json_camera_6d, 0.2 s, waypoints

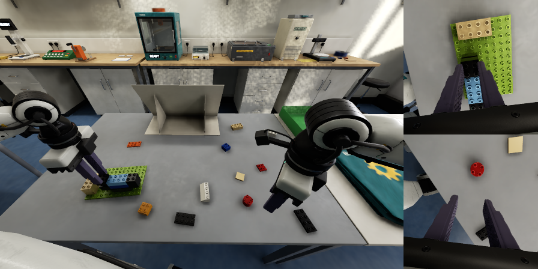R 196 178 372, 0 75 66, 61 -53 59, 45. L -343 140 452, 0 75 66, -10 -66 75, 25. Base. Head 16 41. Camera 496, 0 -75 -66
{"right": {"position": [0.196, 0.178, 0.372], "rotation": [-0.790, -0.407, 0.459, 0.613, -0.526, 0.590], "gripper": 0.045}, "left": {"position": [-0.343, 0.140, 0.452], "rotation": [-0.995, 0.062, -0.073, -0.096, -0.657, 0.748], "gripper": 0.025}, "base": [0.000, 0.000, 0.000], "head": [0.278, 0.720]}

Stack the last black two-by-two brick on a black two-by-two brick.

{"right": {"position": [0.196, 0.178, 0.372], "rotation": [-0.790, -0.407, 0.459, 0.613, -0.525, 0.590], "gripper": 0.045}, "left": {"position": [-0.342, 0.145, 0.456], "rotation": [-0.995, 0.063, -0.072, -0.096, -0.658, 0.747], "gripper": 0.000}, "base": [0.000, 0.000, 0.000], "head": [0.277, 0.720]}
